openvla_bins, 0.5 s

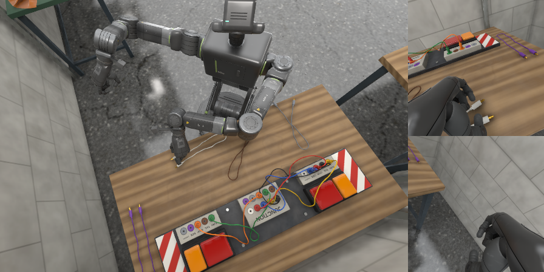R -428 -219 867, 4 31 95, -70 68 -19, 15, tips 17 26 107, 17 68 108, 6 43 74, -10 40 66, -22 39 59. L -147 100 917, -32 44 84, -41 -86 30, 15, tips 17 -26 106, 17 -69 107, 6 -43 74, -10 -40 66, -22 -39 60. Base. Camera 1781, -4 -31 -95

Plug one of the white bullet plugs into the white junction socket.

128 128 128 128 128 128 39 128 128 128 128 128 128 128 128 128 128 128 128 128 128 128 127 133 154 128 128 128 40 128 128 128 128 128 128 128 128 128 128 128 128 128 128 128 128 128 128
